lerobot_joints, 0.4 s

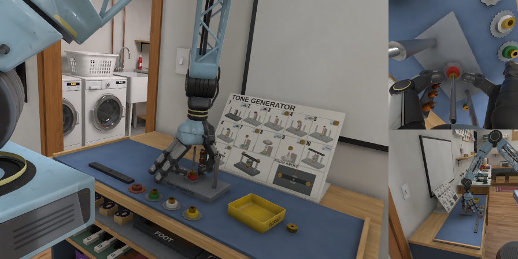R joints 33 40 37 120 -43 35 -109, 620 -31 48, 0 -1 -100, -80 60 -1, 34, tips 0 -29 158, 30 117 163, 0 28 160, -30 118 163. Torso joints 522. Camera -99 -438 411, 84 48 -26, 52 -85 9
{"j1.pos": 33.2, "j2.pos": 39.6, "j3.pos": 37.1, "j4.pos": 119.5, "j5.pos": -43.2, "j6.pos": 34.8, "j7.pos": -108.8, "grip.pos": 22, "thumb_x.pos": 0.0, "thumb_y.pos": -29.5, "thumb_z.pos": 157.6, "index_x.pos": 30.3, "index_y.pos": 117.1, "index_z.pos": 163.3, "middle_x.pos": 0.0, "middle_y.pos": 27.5, "middle_z.pos": 160.2, "ring_x.pos": -30.3, "ring_y.pos": 118.3, "ring_z.pos": 162.6, "t1.pos": 522.0}

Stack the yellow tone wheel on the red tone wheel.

{"j1.pos": 36.7, "j2.pos": 35.6, "j3.pos": 41.5, "j4.pos": 119.3, "j5.pos": -38.7, "j6.pos": 38.9, "j7.pos": -112.5, "grip.pos": 23, "thumb_x.pos": 0.0, "thumb_y.pos": -29.9, "thumb_z.pos": 157.9, "index_x.pos": 30.3, "index_y.pos": 125.4, "index_z.pos": 156.0, "middle_x.pos": 0.0, "middle_y.pos": 27.8, "middle_z.pos": 160.1, "ring_x.pos": -30.3, "ring_y.pos": 125.0, "ring_z.pos": 156.3, "t1.pos": 522.1}
